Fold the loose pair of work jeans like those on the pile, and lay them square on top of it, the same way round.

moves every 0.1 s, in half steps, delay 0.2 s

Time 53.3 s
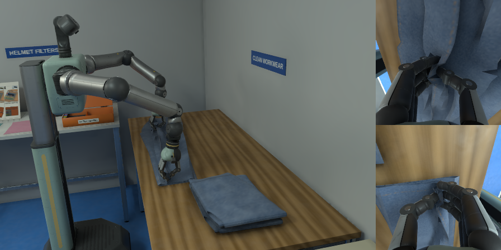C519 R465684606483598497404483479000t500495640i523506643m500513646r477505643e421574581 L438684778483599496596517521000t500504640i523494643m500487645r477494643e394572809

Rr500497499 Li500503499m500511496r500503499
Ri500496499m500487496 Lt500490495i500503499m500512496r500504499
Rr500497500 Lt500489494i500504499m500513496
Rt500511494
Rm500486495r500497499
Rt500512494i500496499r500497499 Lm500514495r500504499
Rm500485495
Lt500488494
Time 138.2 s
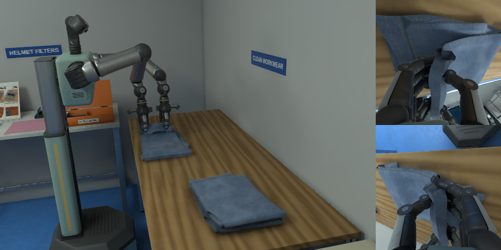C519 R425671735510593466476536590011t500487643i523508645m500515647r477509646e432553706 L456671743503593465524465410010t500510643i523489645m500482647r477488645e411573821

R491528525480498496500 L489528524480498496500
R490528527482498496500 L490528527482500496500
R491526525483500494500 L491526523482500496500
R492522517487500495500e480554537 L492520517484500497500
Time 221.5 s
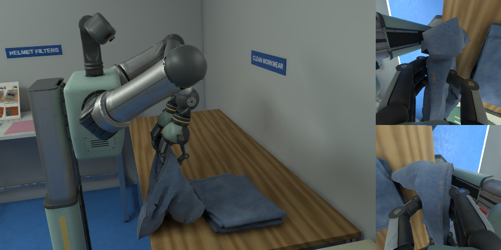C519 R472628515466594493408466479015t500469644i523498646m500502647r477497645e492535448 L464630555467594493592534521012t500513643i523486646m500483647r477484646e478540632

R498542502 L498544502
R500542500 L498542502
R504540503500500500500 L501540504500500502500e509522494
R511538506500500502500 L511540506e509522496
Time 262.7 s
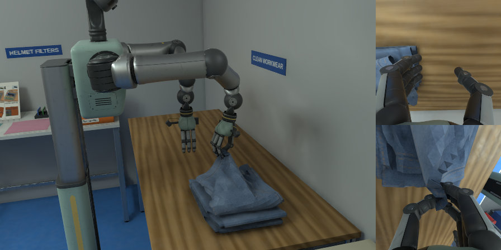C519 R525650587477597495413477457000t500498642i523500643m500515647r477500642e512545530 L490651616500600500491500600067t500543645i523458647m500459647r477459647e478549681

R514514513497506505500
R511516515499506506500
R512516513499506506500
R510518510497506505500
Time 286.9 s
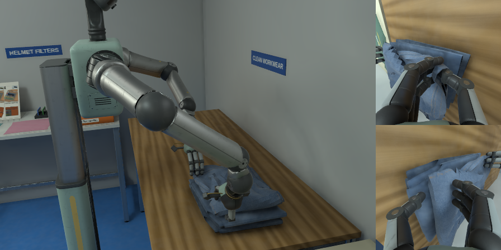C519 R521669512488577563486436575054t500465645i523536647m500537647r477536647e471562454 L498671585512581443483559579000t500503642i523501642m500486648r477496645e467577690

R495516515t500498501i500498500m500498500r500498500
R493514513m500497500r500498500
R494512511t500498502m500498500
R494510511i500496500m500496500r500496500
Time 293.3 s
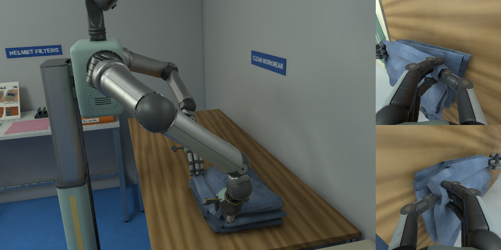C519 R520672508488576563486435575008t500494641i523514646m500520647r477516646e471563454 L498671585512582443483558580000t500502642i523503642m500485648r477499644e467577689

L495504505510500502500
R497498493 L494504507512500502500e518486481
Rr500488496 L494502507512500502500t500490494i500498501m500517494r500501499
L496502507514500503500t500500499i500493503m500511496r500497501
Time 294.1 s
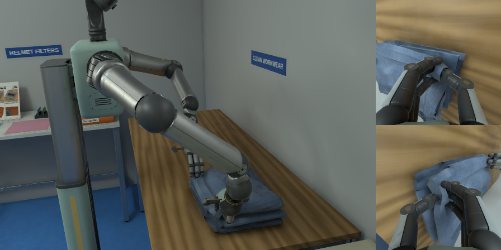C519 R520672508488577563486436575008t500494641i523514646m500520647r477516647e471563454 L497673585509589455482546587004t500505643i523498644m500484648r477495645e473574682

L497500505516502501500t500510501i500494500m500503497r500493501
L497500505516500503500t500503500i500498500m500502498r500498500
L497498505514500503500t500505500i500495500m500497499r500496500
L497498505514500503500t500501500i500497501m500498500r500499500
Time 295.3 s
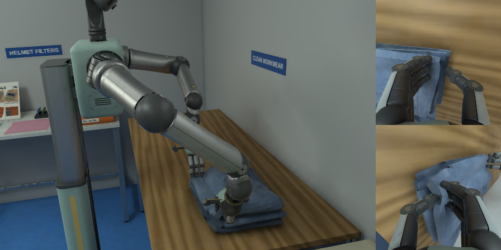C519 R520672507488577563486436575008t500494641i523513645m500520647r477516646e471563454 L496673590502599484482517597034t500525645i523476647m500473646r477474646e482567667

Ri500492497 L492500521502500500500m500497500
R496498497500502500500 L492500521t500502500i500498500m500499500r500499500e498494508
Rm500484495 L492500521t500502500i500498500r500499500e498492508
L492498521502500500500i500499500m500502500
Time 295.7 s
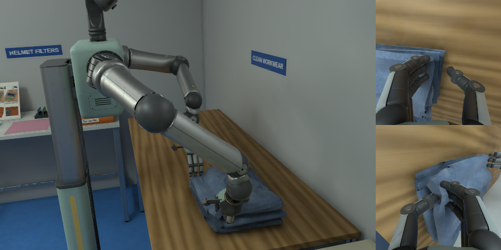C519 R520672507488577563486436575008t500494641i523513645m500520647r477516646e471563454 L495673593502599485482516597040t500527645i523474647m500469646r477474646e481567669

Ri500492497 L492500521m500503500
Rr500488496 L494500519t500502500i500499500r500499500
L494498517502502500500
Ri500492497 L494496517i500499500m500500501r500499500
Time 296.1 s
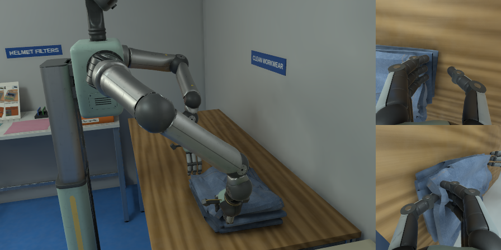C519 R520672507489577563487436575008t500494642i523512645m500520647r477516646e470563454 L494673598502599486482514597040t500528645i523473647m500471646r477473646e480566672

Rt500514493 L495492515500504498500t500502500i500498500m500499501r500498500
L497484514500506498500m500499500
L497476514500508500500t500503500i500497500m500498500r500497500
L497468514500508500500t500501500i500499500m500499500r500499500
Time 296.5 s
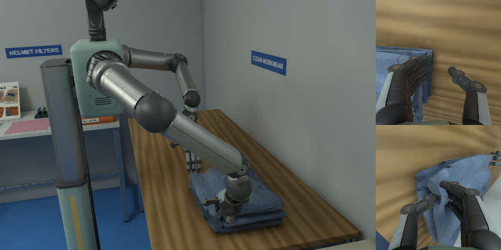C519 R520672507489577563487436575008t500494642i523512645m500520647r477515647e470563454 L493673601502599486483514598041t500530645i523472647m500471647r477472646e479565674

L500460512500508500500t500503500i500497500m500497500r500497500
L500456512500508500500t500501500i500499500m500499500r500499500
L502452511500508500500t500504500i500497500m500497500r500497500
L500450510500508500500t500501500i500499500m500499500r500499500
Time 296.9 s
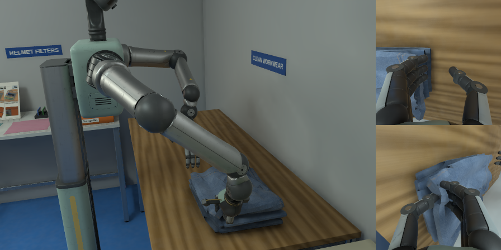C519 R520672507489577563487436575008t500494642i523512645m500520648r477515647e470563454 L493666603501599486489514598044t500532645i523470647m500470647r477470647e479560677

L500458510t500503500i500497500m500497500r500497500e498468508
L499468506500504502500e502474500
Re506502501 L499484504
L498494502t500502500
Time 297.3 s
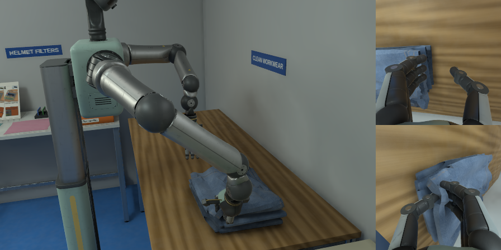C519 R520672507489577563487436575008t500494642i523512645m500520648r477515647e471563454 L494656606501599486494514599048t500534645i523468647m500468647r477468646e478553680

hold
hold
hold
hold
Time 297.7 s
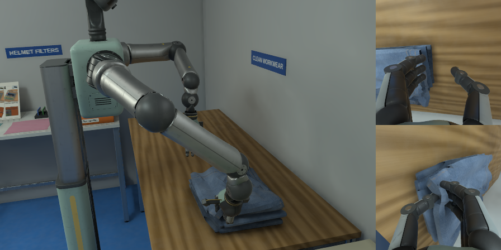C519 R520672507489577563487436575008t500494642i523512645m500520648r477515647e471563454 L494654606500599486495514599052t500536645i523466647m500466647r477466646e478551680

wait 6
R498498500498500500500
R498498502496500499500t500512494m500485495r500489496
R498500502494500499500t500509496i500494498m500487496r500491497
R498500502494500499500t500508496i500495498r500492497
R498500502494500499500t500504498i500497499m500489497r500493498
R498500502492500498500t500496501i500500501m500493498r500497499
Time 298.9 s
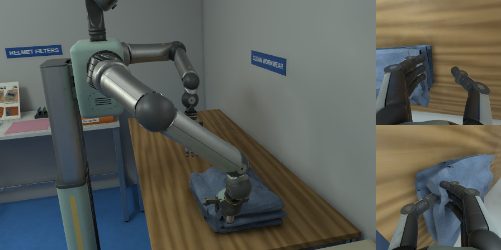C519 R520672507489578561486438577008t500494642i523512645m500520648r477515647e471562454 L494654606500599486495514599052t500536645i523466647m500466647r477466646e478551680

R498498502490500498500t500490503i500504501m500496499r500501500
R498496502488500498500i500503501m500496499r500500499
R498496502488500498500t500489502i500507501m500500499r500503500
R498496500486500497500t500493501i500502500m500497499r500500499
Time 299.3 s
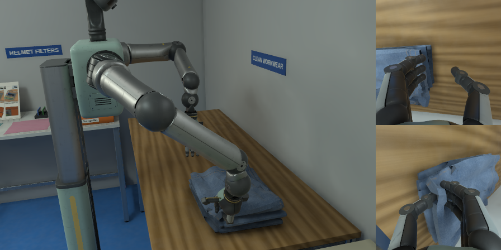C519 R520673507490581557485442580012t500489644i523513646m500518647r477515647e471562453 L494654606500599486496514599052t500536645i523466647m500466647r477466646e478551680

R498496498486500497500t500489501i500504500m500501499r500504500
R498496498486500499500t500492501i500501500m500499499r500502500
R498496498486500499500t500490500i500504500m500503499r500505500 L498498502
R500496498486500497500i500502500r500501500
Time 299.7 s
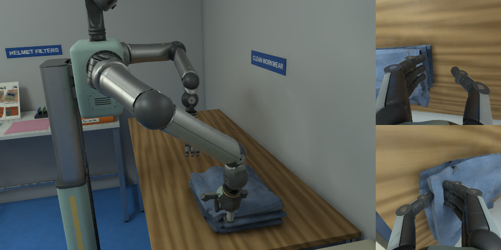C519 R520672507491587548484451586020t500480645i523518647m500518647r477518646e470560453 L494654606500599486495514599052t500536645i523466647m500466647r477466646e478551680

R501496496486500497500t500490500i500505500m500505500r500504500
R499496496486500497500i500503500r500502500
R499494496486500497500t500496500i500506500m500506501r500505500
R499494496484500497500t500501500i500504500
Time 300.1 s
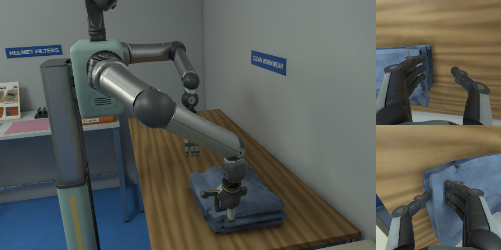C519 R521672506493591540484459590030t500473645i523521647m500521646r477521647e470560453 L494654606500599486495514599052t500536645i523466647m500466647r477466646e478551680

R499496496486500497500t500499500i500507500m500507500r500506500
R499496496488500498500t500501500i500504500m500503500r500503500
R500496492490500498500t500496500i500506500m500505500r500506500
R500496490494500499500t500499500i500502500m500501500r500502500
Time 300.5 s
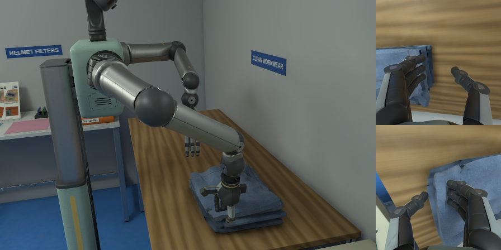C519 R521671504495595531483469594039t500470645i523526647m500527647r477526647e471559453 L494654606500599486495514599052t500536645i523466647m500466647r477466646e478551680

R501498486496500501500t500496500i500504500m500504500r500504500
R502498480496500499500t500499500i500501500m500501500r500501500
R502496478496500499500t500497500i500502500m500503500r500502500
R503496476496500499500t500498500m500501500
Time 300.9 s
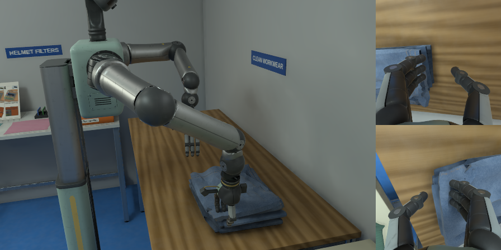C519 R522671502495597525483474595045t500468645i523531647m500530647r477531647e471558453 L494654606500599486495514599052t500536645i523466647m500466647r477466646e478551680

R502498478t500498500i500502500m500502500r500502500
R500498480496500499500t500498500
R500498482
R501496484496500499500t500498500i500502500m500501500
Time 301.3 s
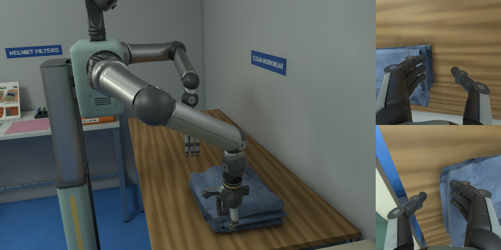C519 R523671496496597523483476596049t500466645i523532647m500533647r477533647e470558453 L494654606500599486495514599052t500536645i523466647m500466647r477466646e478551680

R502496488m500502500r500501500
R502494492498500500500t500498500
R501488496498500500500t500498500i500502500m500502500r500502500
R502478498
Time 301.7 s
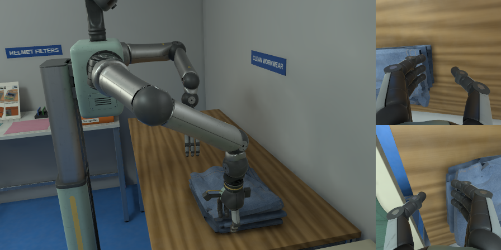C519 R524671492496598521483479596051t500465645i523534647m500534647r477534647e470558452 L494654606500599486495514599052t500536645i523466647m500466647r477466646e478551681

R504468501t500497500i500503500m500503500r500503500
R506462501t500498500i500501500m500502500r500501500
R508452500t500496500i500503500m500503500r500503500
R510446500t500498500i500501500m500501500r500501500
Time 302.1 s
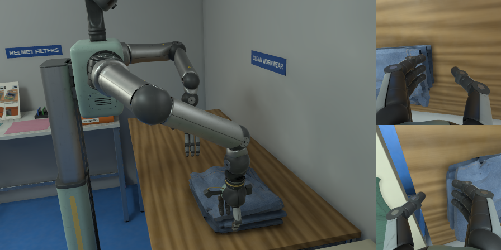C519 R525666492496598520482479596056t500463645i523536647m500536647r477536647e469556451 L494654606500599486495514599052t500536645i523466647m500466647r477466646e478551681

R511442504t500496500i500504500m500503500r500504500
R509440504t500499500i500502500m500502500r500502500e502482500
R507448504t500497500i500503500m500503500r500503500e506482501
R506462501i500502500
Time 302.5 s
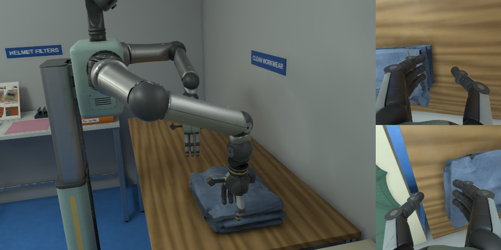C519 R527656492496598520483479596060t500460645i523538647m500538647r477538647e468554451 L494654606500599486495514599052t500536645i523466647m500466647r477466646e478551681

R502480502m500502500
Rr500501500
hold
hold
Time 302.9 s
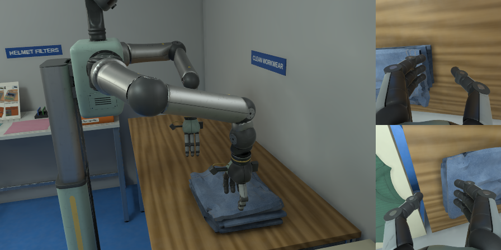C519 R529648492496598520483479596065t500458645i523540647m500541647r477540647e467551450 L494654606500599486495514599052t500536645i523466647m500466647r477466646e478551680

hold
hold
R499498504
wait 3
R494494501t500498500i500502500m500502500r500502500 L494496507t500502500i500498500m500498500r500498500
R490490498 L494492511t500501500
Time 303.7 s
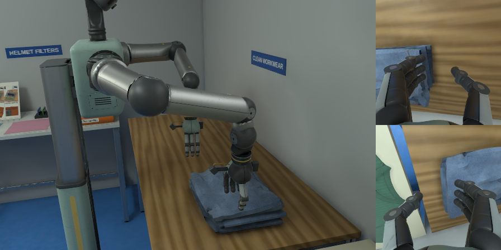C519 R529648492496598520483479596065t500458645i523541647m500541647r477540647e468551451 L494654606500599486495514599052t500536645i523466647m500466647r477466646e478551681

R486486497498498500500t500496500i500504500m500504500r500504500 L490488516500502498500t500505500i500495500m500495500r500495500
R484484497t500499500i500501500m500501500r500501500 L487486522t500501500i500499500m500499500r500499500
R485482495498498498500t500496500i500504500m500504500r500504500 L487486524502502500500t500504500i500496500m500496500r500496500
R485482495t500498500i500501500m500501500r500501500 L489484524502504500500t500502500i500499500m500499500r500499500
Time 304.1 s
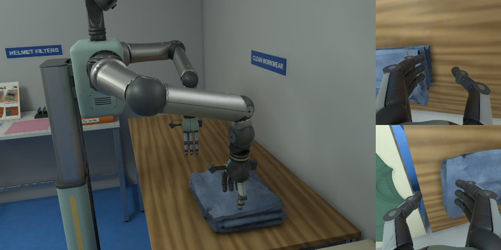C519 R527646491496598519482480596070t500456645i523543647m500543647r477543647e466551450 L493653608500599487496513599057t500538645i523463647m500463647r477463646e477550683

R485484495498498500500t500495500i500505500m500504500r500505500 L487484522t500505500i500495500m500495500r500495500
R485484495t500499500i500501500m500501500r500501500 L487486524500502500500t500502500i500499500m500499500r500499500
R485484495t500496500i500504500m500504500r500504500 L489486524500502500500t500504500i500496500m500496500r500496500
R485482495498498500500t500499500i500501500m500501500r500501500 L489484524502502500500t500502500i500499500m500499500r500499500
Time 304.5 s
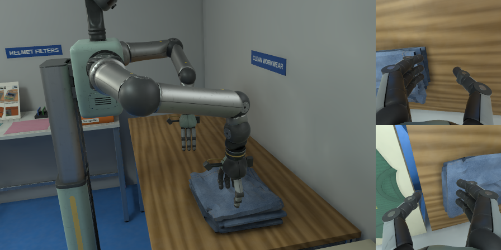C519 R524643490497598518480481596075t500453645i523546647m500545647r477546647e463550448 L490649613500599487498513599063t500541645i523461647m500461647r477461646e475547687

R483482494t500495500i500505500m500505500r500505500 L487484522502504500500t500505500i500495500m500495500r500495500
R483484494t500499500i500501500m500501500r500501500 L487486522t500502500i500499500m500499500r500499500
R485484495498498500500t500495500i500504500m500504500r500504500 L487486524500502498500t500504500i500495500m500496500r500495500
R484482497t500499500i500501500m500501500r500501500 L487484524500502498500t500502500i500498500m500498500r500498500
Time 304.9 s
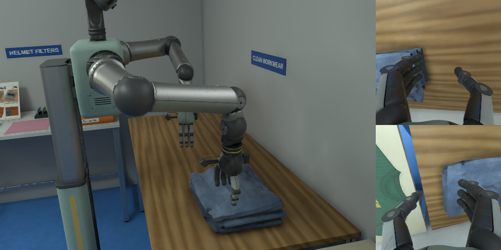C519 R521639488497598518479482596080t500450645i523549647m500548647r477549647e460550447 L488646618499599488501512599069t500544645i523458647m500458647r477458647e472545691

R484482497t500495500i500504500m500504500r500504500 L487484524502502500500t500505500i500495500m500495500r500495500
R485484495500498500500t500499500i500501500m500501500r500501500 L487486522502502500500t500502500i500499500m500498500r500499500
R485484495498496500500t500496500i500504500m500504500r500504500 L489486522t500505500i500496500m500496500r500496500
R485482495t500499500i500501500m500501500r500501500 L487484524500504500500t500502500i500498500m500498500r500498500
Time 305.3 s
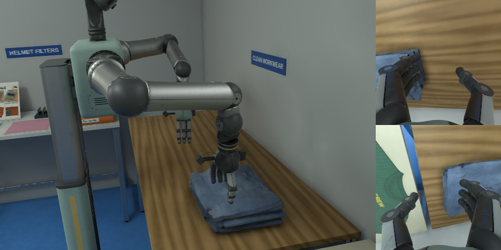C519 R518636487497599517478483596087t500447645i523552647m500551647r477551647e456549445 L486643623500599489502511599076t500547645i523454647m500454647r477454647e468542696

R485482495t500495500i500504500m500504500r500504500 L487484524502504500500t500505500i500495500m500495500r500495500
R485482495498498498500t500499500i500501500m500501500r500501500 L487486524t500501500i500499500m500499500r500499500
R483484494t500495500i500504500m500504500r500504500 L487486522500502500500t500504500i500496500m500496500r500496500
R483486494t500493500i500506500m500507500r500507500 L489486522t500507500i500494500m500494500r500494500
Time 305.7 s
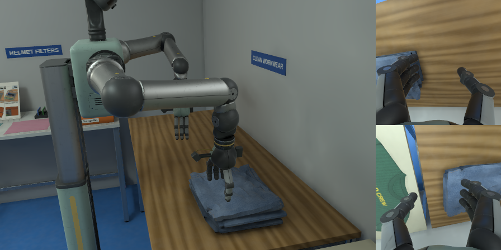C519 R516632485497599515476484596092t500444645i523554647m500554647r477554647e452549444 L483640628500600490504510599083t500551645i523451647m500451647r477451647e464540700

R490490498t500490500i500510500m500510500r500510500 L491490514500502500500t500510500i500490500m500490500r500490500
Rt500489500i500511500m500511500r500511500 Lt500512500i500489500m500489500r500489500
Rt500493500 Lt500512500i500488500m500488500r500488500
Rt500494500
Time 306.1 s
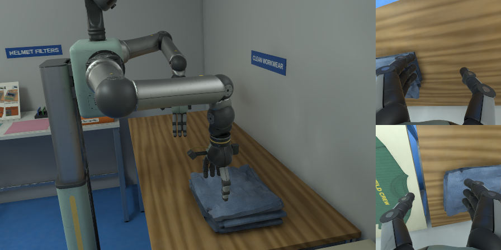C519 R514631484498599515476485596109t500436645i523563647m500563647r477563647e450549443 L482638631500599490506510599099t500559646i523442647m500442647r477442647e461539703

Rt500497500 Lt500506500
hold
hold
hold
